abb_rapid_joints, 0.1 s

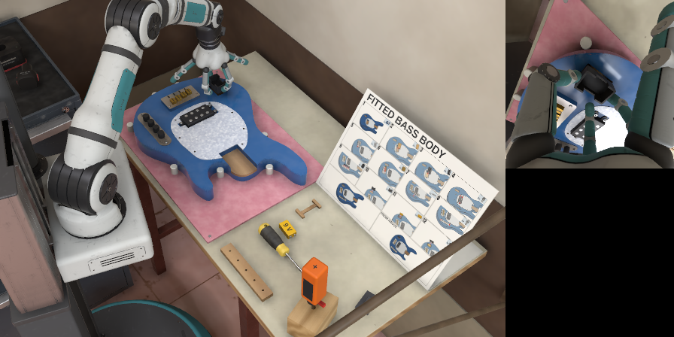R joints -49 48 78 1 51 139, 480 500 73, 2 5 -100, -1 -100 -5, 57, tips 0 -34 145, 113 -37 129, 22 31 147, -21 30 147, -113 -37 129. Torso joints 665. Base. Camera 119 -972 1354, 21 64 -74, 94 -33 -2
MoveAbsJ [-49.5,47.7,78.4,1.4,50.8,139.0], vmax, fine, tool0;
g_MoveTo 56.6;
Set_thumb [0.0,-34.3,145.5];
Set_index [113.2,-36.9,128.8];
Set_middle [21.9,31.0,147.4];
Set_ring [-21.4,29.5,146.9];
Set_little [-112.7,-36.7,129.0];
Set_torso [665.0];
Set_base [0.0,0.0,0.0];

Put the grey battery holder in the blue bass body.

MoveAbsJ [-49.5,47.9,78.4,1.4,50.7,139.0], vmax, fine, tool0;
g_MoveTo 41.7;
Set_thumb [0.0,-29.3,143.8];
Set_index [112.9,-36.5,129.3];
Set_middle [18.9,24.1,145.3];
Set_ring [-21.5,29.9,147.0];
Set_little [-112.8,-36.7,128.6];
Set_base [0.0,0.1,0.0];
